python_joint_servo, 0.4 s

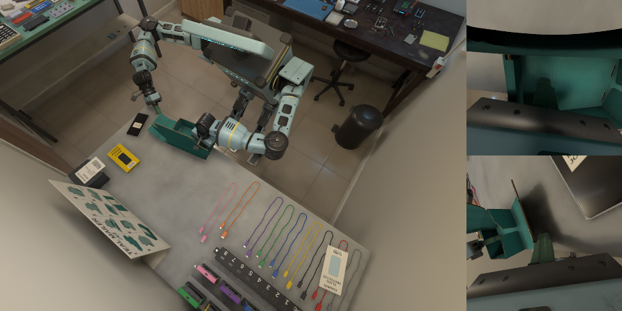R joints 129 73 -106 114 -68 44 -147, 508 -260 877, 28 61 -74, 4 -78 -63, 0. L joints 121 25 -90 103 -96 80 -98, 506 35 866, 13 -16 -98, 5 -98 17, 0. Torso joints 341. Base. Camera 840 504 1883, -34 -27 -90, -61 79 -1
right.servo_j([2.255, 1.273, -1.857, 1.985, -1.182, 0.764, -2.574])
right.gripper.move(0.000)
left.servo_j([2.109, 0.433, -1.564, 1.803, -1.678, 1.389, -1.703])
left.gripper.move(0.000)
torso.move(0.341)
base.move(0.000, 0.000, 0.000)

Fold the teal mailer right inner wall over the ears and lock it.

right.servo_j([2.273, 1.161, -1.878, 1.847, -1.115, 0.762, -2.626])
left.servo_j([2.099, 0.428, -1.571, 1.802, -1.681, 1.381, -1.704])
torso.move(0.340)
base.move(0.000, 0.000, -0.001)
